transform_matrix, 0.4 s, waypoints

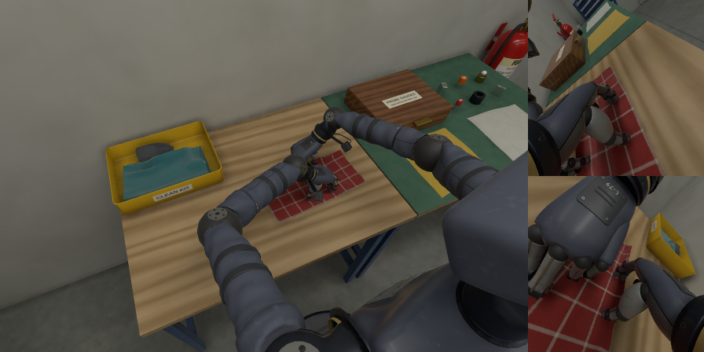R 623 -113 15, 0 3 -100, -4 100 3, 70, tips 14 3 124, 24 88 126, 6 88 125, -10 41 66, -21 39 60. L 510 -124 15, 1 -3 -100, -4 100 -3, 70, tips 14 -2 124, 24 -87 125, 7 -87 125, -10 -40 66, -21 -39 60. Base. Camera 79 267 875, 54 -23 -81, -41 -91 -1
right matrix: -0.999 -0.037 0.004 0.623 -0.037 0.999 0.027 -0.113 -0.005 0.027 -1.000 0.015; gripper: 0.070; thumb: 0.014 0.003 0.124; index: 0.024 0.088 0.126; middle: 0.006 0.088 0.125; ring: -0.010 0.041 0.066; little: -0.021 0.039 0.060
left matrix: -0.999 -0.040 0.007 0.510 -0.041 0.999 -0.027 -0.124 -0.006 -0.027 -1.000 0.015; gripper: 0.070; thumb: 0.014 -0.002 0.124; index: 0.024 -0.087 0.125; middle: 0.007 -0.087 0.125; ring: -0.010 -0.040 0.066; little: -0.021 -0.039 0.060
base: 0.000 0.000 0.000

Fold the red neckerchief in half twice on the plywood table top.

right matrix: -1.000 -0.028 -0.002 0.622 -0.028 0.999 0.038 -0.114 0.000 0.038 -0.999 0.009; gripper: 0.049; thumb: 0.015 0.010 0.125; index: 0.023 0.081 0.126; middle: 0.006 0.080 0.125; ring: -0.010 0.040 0.065
left matrix: -0.999 -0.040 0.002 0.511 -0.040 0.999 -0.035 -0.123 -0.001 -0.036 -0.999 0.009; gripper: 0.048; thumb: 0.015 -0.010 0.124; index: 0.024 -0.080 0.125; middle: 0.007 -0.079 0.125; ring: -0.010 -0.040 0.065; little: -0.021 -0.040 0.059
base: 0.001 0.000 0.000
